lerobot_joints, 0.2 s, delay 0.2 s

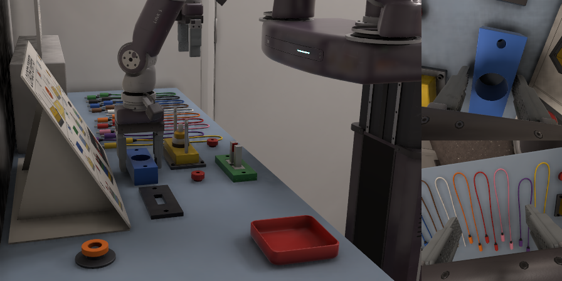R joints 52 7 32 118 0 23 -52, 234 -413 1059, 0 0 -100, 0 100 0, 94. L joints -34 62 22 67 0 29 -59, 446 -70 874, 0 0 -100, 100 -5 0, 64. Torso joints 838. Base. Camera 671 1015 1264, -32 -90 -29, -94 33 1
{"right_j1.pos": 52.1, "right_j2.pos": 6.9, "right_j3.pos": 32.2, "right_j4.pos": 118.3, "right_j5.pos": -0.1, "right_j6.pos": 22.6, "right_j7.pos": -52.0, "right_grip.pos": 100, "left_j1.pos": -33.8, "left_j2.pos": 62.1, "left_j3.pos": 21.8, "left_j4.pos": 67.2, "left_j5.pos": -0.2, "left_j6.pos": 29.0, "left_j7.pos": -58.6, "left_grip.pos": 68, "t1.pos": 837.5, "forward.pos": 0.0, "left.pos": 0.0, "turn_left.pos": 0.0}

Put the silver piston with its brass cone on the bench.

{"right_j1.pos": 52.1, "right_j2.pos": 6.9, "right_j3.pos": 32.2, "right_j4.pos": 118.3, "right_j5.pos": -0.2, "right_j6.pos": 22.6, "right_j7.pos": -52.0, "right_grip.pos": 100, "left_j1.pos": -33.8, "left_j2.pos": 60.8, "left_j3.pos": 21.9, "left_j4.pos": 68.2, "left_j5.pos": -0.2, "left_j6.pos": 29.1, "left_j7.pos": -58.7, "left_grip.pos": 68, "t1.pos": 837.5, "forward.pos": 0.0, "left.pos": 0.0, "turn_left.pos": 0.0}
